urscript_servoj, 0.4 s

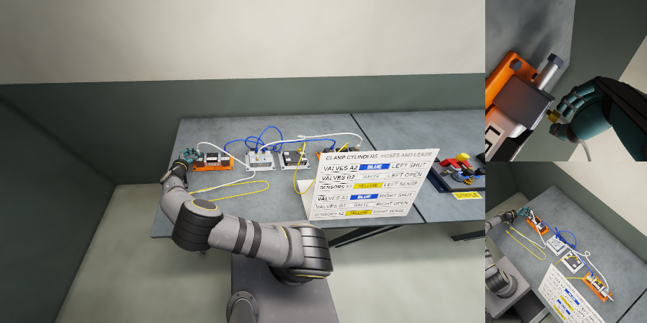R joints -83 65 -39 79 -64 40 48, 515 348 936, 65 -69 -33, 71 70 -6, 18, tips 12 22 104, 20 53 105, 5 53 105. Torso joints 581. Base. Camera 12 156 1544, 59 -3 -81, -6 -100 0
servoj([-1.4416, 1.1349, -0.6742, 1.3817, -1.1221, 0.6945, 0.8418])
rq_move(197)
set_thumb([0.012, 0.022, 0.104])
set_index([0.020, 0.053, 0.105])
set_middle([0.005, 0.053, 0.105])
set_torso([0.581])
set_base([0.000, 0.000, 0.0000])

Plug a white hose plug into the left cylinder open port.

servoj([-1.4613, 1.1504, -0.6965, 1.3803, -1.1402, 0.7189, 0.8581])
rq_move(195)
set_thumb([0.012, 0.023, 0.104])
set_index([0.020, 0.055, 0.105])
set_middle([0.005, 0.054, 0.105])
set_base([0.000, 0.000, 0.0001])
